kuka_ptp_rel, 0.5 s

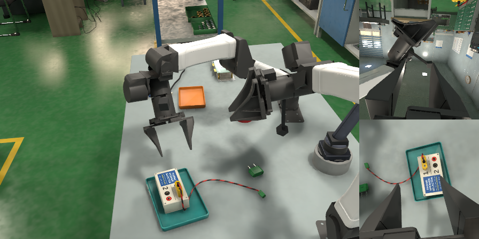R joints 31 58 29 85 54 104, 436 88 137, -20 57 -80, 94 34 0, 75. L joints 76 -9 119 23 163 34, 288 39 211, 98 4 -20, -1 99 13, 48. Camera 351 730 701, 9 -80 -59, -100 -6 -6

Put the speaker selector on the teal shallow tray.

END
